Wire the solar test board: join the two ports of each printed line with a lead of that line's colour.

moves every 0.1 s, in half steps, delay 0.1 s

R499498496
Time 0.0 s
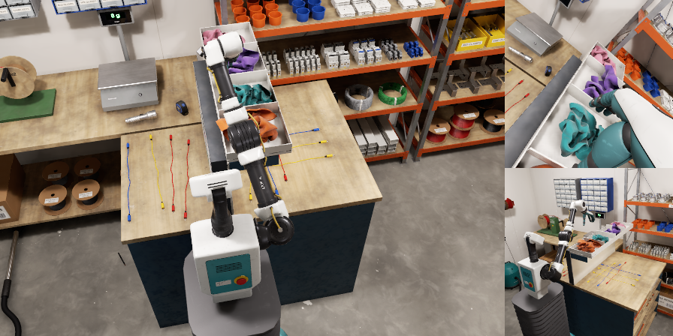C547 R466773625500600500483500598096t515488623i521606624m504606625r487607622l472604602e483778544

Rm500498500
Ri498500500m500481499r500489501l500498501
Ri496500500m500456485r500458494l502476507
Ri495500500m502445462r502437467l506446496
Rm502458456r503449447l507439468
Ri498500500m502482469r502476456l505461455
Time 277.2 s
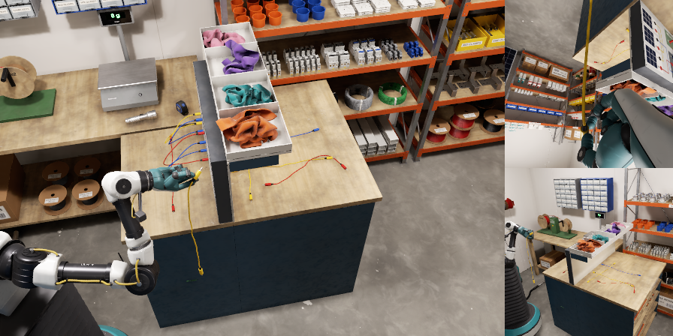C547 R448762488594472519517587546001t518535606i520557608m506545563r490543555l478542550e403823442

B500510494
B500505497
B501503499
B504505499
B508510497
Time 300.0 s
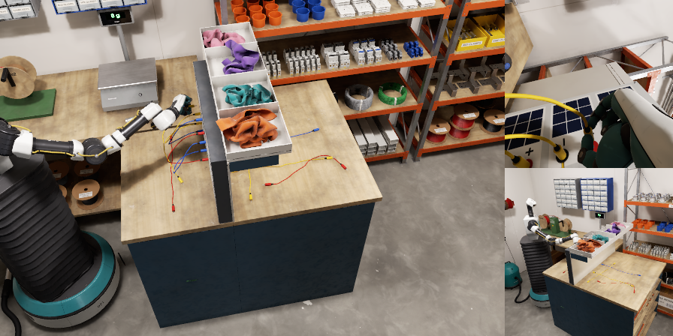C547 R418864690565559547484450585003t517534607i518557608m507546562r490544556l478542551e321853609

R513496502
R505494502
R498496501500498500500
hold
hold
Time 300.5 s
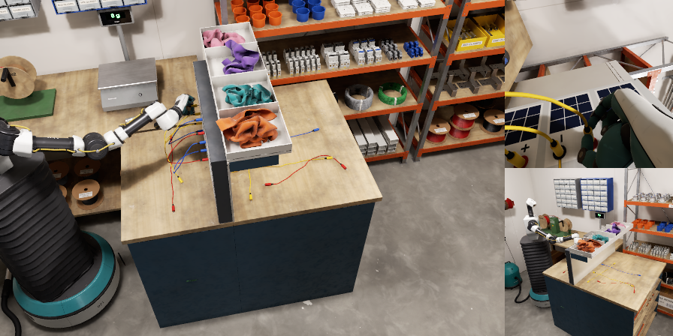C547 R421864690565559548483450585003t517534607i518557608m507546562r490544556l478542551e323848611

hold
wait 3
R497494499
R499494498
R502494499
R504496499t500515492i503485490
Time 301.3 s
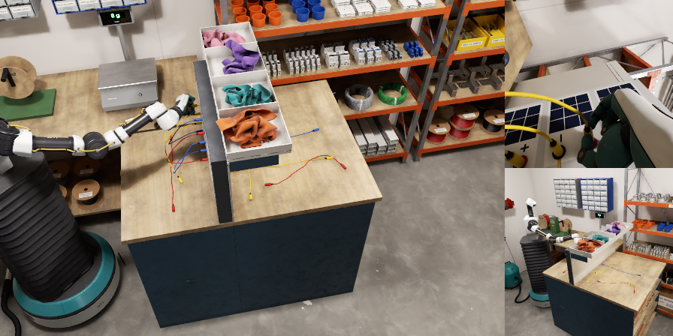C547 R421864690565559548483450585003t518534607i518557608m507546562r490544556l478542551e324847611

R504496501t501517490i504483488
Rt501520488i504481485
Rt501522486i504479483
Rt502524484i505477481
Rt502526483i505476480
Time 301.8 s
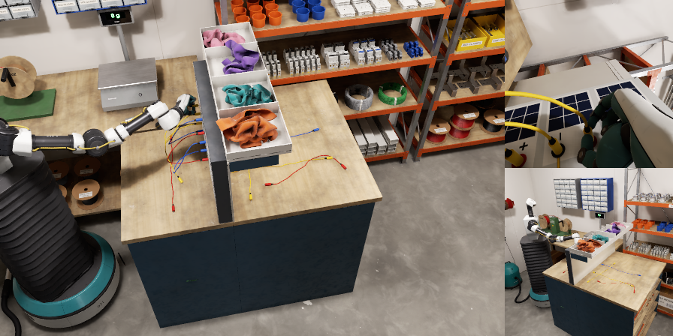C547 R422864690565559548483450585002t518534606i519557608m507546562r490544556l478542551e325845613

hold
hold
hold
Rt501514492i502486491
R494496500499500498500t501500500i500499500
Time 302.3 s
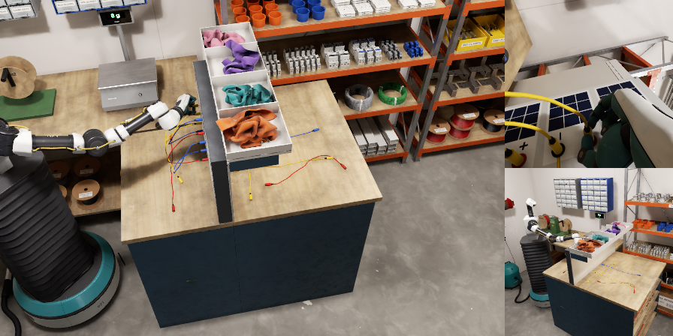C547 R422864690565559548483450585002t518534607i519557608m507546562r490544556l478542551e325845613

R492496501495506485500t500498500i499502500
R485500501492512471500t500495500i499504500
R484498502491516463500t500493500i499508499m500499503r500499502l500499501
R483498500490516461500t500495500m500498507r500497506l500498505
R485496501488516462500t500499500i499504500m500498507r500499504l500499504
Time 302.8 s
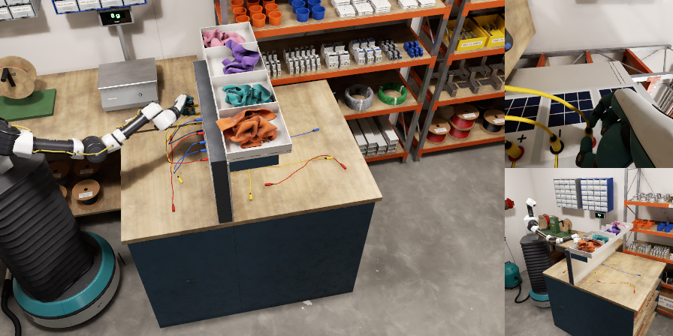C547 R422865690577549540482457589009t518529606i519561608m507545563r490543556l478542551e320855611

R487500500488516462500t500502500i499500500m500499507r500498506l501498504
R487500500491516463500m500500505r500499505l501499504
R487500500491516465500m500500504l501499504
R490498502494510477500
R494496500r500500501
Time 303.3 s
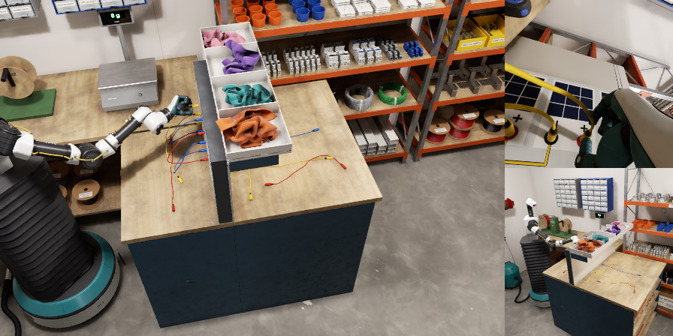C547 R420864690594524524483472594010t518529607i518565608m507543573r490540565l479539558e311865613

Rl500500501
hold
Rt500505500i501495500
hold
R498496501i501495500
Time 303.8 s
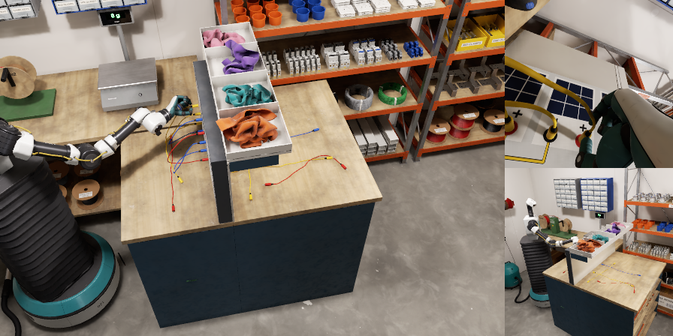C547 R420864690595520522483474595008t518530607i518564608m507543574r490540566l479539560e311866613

Ri500495500
Rt500499500i500495500
Rt500496500i501495500
Ri501495500
Rt500502499i500498499
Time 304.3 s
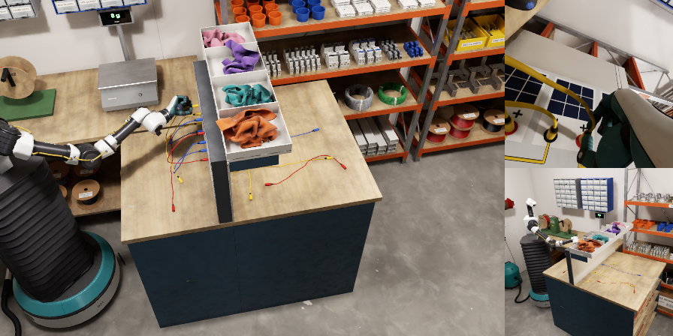C547 R420864690595520522483474595001t518533606i519556608m507543574r490540566l479539560e311865613

Rt500505498i500498498m500500498r500500498l500501498
R499494498t500506498i500498498
Rm500500497r500500497l500500498
R506492498t501504499i501496498l500500498
R512494498t500505499i501495498m500500497r500501498
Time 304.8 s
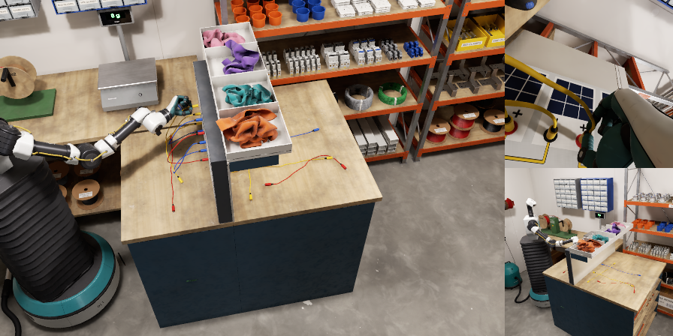C547 R420864690595520522483474595000t518535605i519554607m507543572r490540564l479540558e311865613

R518494498t500505498r500501498l500501498
R523496498t500506498i501494497m500500498
R529496498
R530498500t500507498i501492497m500501498r499500498l501500499
R532500499
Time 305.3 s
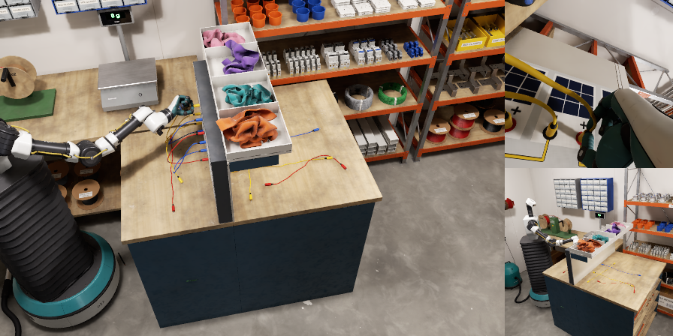C547 R422864690595520523483473595000t518536604i519556606m507543568r490541561l478540555e313862614

R536500500t500507498i501490497m500501498r500501498l500500498
R538498499
Rt501509498i502489497m500500498r500501498l500501498
hold
Rt501510499i502487498m500500498
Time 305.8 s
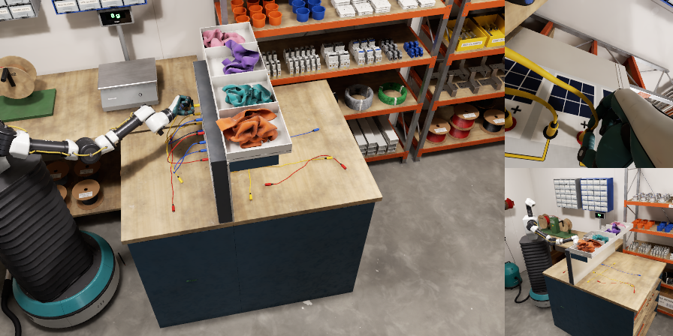C547 R423864690595520523482473595000t518536602i519557605m507545566r490542559l478541553e315859615

R532500499t499507499i500490498m500500499
R515500501t500502500i500496500m500500501
R498496501t500499500i501500500m500500501
R496496499t500496500i500503500
R496496499t500494500i500505500
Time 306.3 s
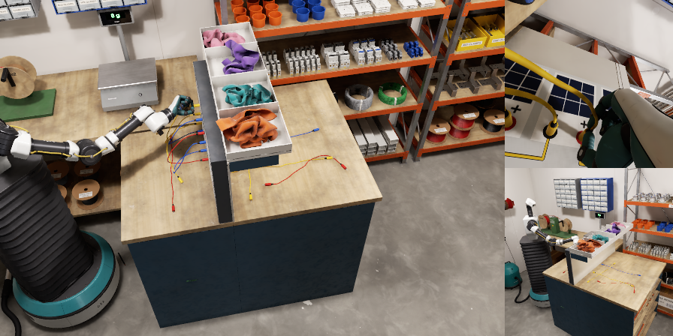C547 R422863690595520523483474595000t519536603i520557605m507544565r490542558l478541552e313861615

R489494498t499491504i498510503m500499504r500500503l500499503
R480492499i497511505m500500506r500500504
R468494499498500501500m500500506r500499504l500499503
R460498495494498506500i499502501m499500505r500500503l500500503
R460504495488492513500t500500501r500500502l500500502
